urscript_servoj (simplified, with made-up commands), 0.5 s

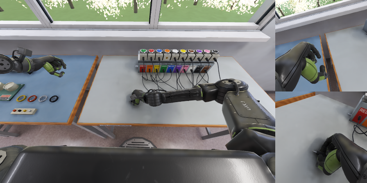R joints 70 29 -106 115 22 -51 106, 393 43 -4, -12 41 -90, 97 24 -2, 1, tips 18 34 106, 19 55 108, 7 44 68, -10 40 60, -21 41 54. L joints 55 93 -57 106 95 -41 30, 468 416 193, 15 -40 -90, -98 -18 -8, 13, tips 17 -27 107, 17 -67 108, 6 -44 74, -10 -40 66, -21 -39 59. Torso joints 447. Base. Head 1 56. Camera 93 3 555, 56 1 -83, 2 -100 0
right: servoj([1.2164, 0.5138, -1.8441, 2.0051, 0.3839, -0.8913, 1.8455])
right: rq_move(253)
right: set_thumb([0.018, 0.034, 0.106])
right: set_index([0.019, 0.055, 0.108])
right: set_middle([0.007, 0.044, 0.068])
right: set_ring([-0.010, 0.040, 0.060])
right: set_little([-0.021, 0.041, 0.054])
left: servoj([0.9615, 1.6281, -0.9886, 1.8586, 1.6509, -0.7072, 0.5272])
left: rq_move(221)
left: set_thumb([0.017, -0.027, 0.107])
left: set_index([0.017, -0.067, 0.108])
left: set_middle([0.006, -0.044, 0.074])
left: set_ring([-0.010, -0.040, 0.066])
left: set_little([-0.021, -0.039, 0.059])
set_torso([0.447])
set_base([0.000, 0.000, 0.0000])
set_head([0.0213, 0.9697])

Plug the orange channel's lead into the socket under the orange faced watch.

right: servoj([1.2899, 0.5310, -1.8048, 2.0871, 0.4759, -0.9720, 1.8478])
right: rq_move(255)
right: set_thumb([0.019, 0.045, 0.100])
right: set_index([0.022, 0.042, 0.100])
right: set_middle([0.007, 0.044, 0.063])
right: set_ring([-0.010, 0.041, 0.057])
right: set_little([-0.021, 0.041, 0.052])
left: servoj([0.9617, 1.6303, -0.9886, 1.8608, 1.6515, -0.7066, 0.5278])
left: set_thumb([0.017, -0.028, 0.106])
